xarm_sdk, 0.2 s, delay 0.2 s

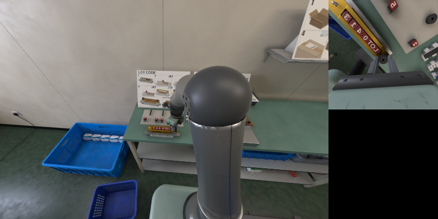R 434 130 79, 0 0 -100, 84 -54 0, 26. Camera 14 158 652, 71 7 -70, 9 -100 0
arm.set_servo_cartesian([433.6, 130.3, 78.5, -179.9, -0.2, 57.6])
arm.set_gripper_position(198)

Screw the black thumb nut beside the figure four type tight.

arm.set_servo_cartesian([433.7, 129.4, 78.5, -180.0, 0.0, 48.4])
arm.set_gripper_position(2)
